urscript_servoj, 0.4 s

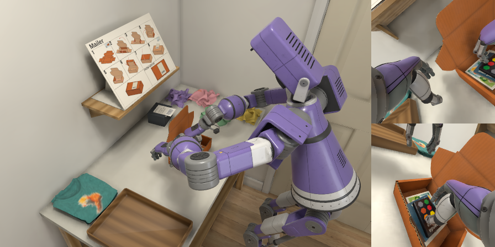R joints 78 18 -76 94 37 -60 33, 499 89 849, 2 1 -100, 73 68 2, 40, tips 15 19 124, 21 74 125, 4 74 125, -13 75 122. L joints -48 111 46 116 37 -39 73, 506 286 915, 8 -1 -100, -99 8 -8, 60, tips 15 -10 125, 21 -84 125, 4 -84 125, -12 -85 122. Torso joints 449. Base. Camera -99 953 1875, 46 -62 -64, -80 -60 1
servoj([1.3644, 0.3065, -1.3297, 1.6341, 0.6396, -1.0518, 0.5699]) # right
rq_move(149) # right
set_thumb([0.015, 0.019, 0.124]) # right
set_index([0.021, 0.074, 0.125]) # right
set_middle([0.004, 0.074, 0.125]) # right
set_ring([-0.013, 0.075, 0.122]) # right
servoj([-0.8355, 1.9412, 0.7943, 2.0323, 0.6537, -0.6732, 1.2753]) # left
rq_move(97) # left
set_thumb([0.015, -0.010, 0.125]) # left
set_index([0.021, -0.084, 0.125]) # left
set_middle([0.004, -0.084, 0.125]) # left
set_ring([-0.012, -0.085, 0.122]) # left
set_torso([0.449])
set_base([0.000, 0.000, 0.0000])

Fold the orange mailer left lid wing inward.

servoj([1.4169, 0.3309, -1.3680, 1.5447, 0.9356, -0.8935, 0.1632]) # right
rq_move(148) # right
set_thumb([0.015, 0.018, 0.124]) # right
servoj([-0.8697, 2.0140, 0.8079, 1.9570, 0.6577, -0.6427, 1.3068]) # left
rq_move(96) # left
set_thumb([0.015, -0.009, 0.125]) # left
set_index([0.021, -0.085, 0.125]) # left
set_middle([0.004, -0.085, 0.125]) # left
set_base([0.000, 0.000, -0.0003])
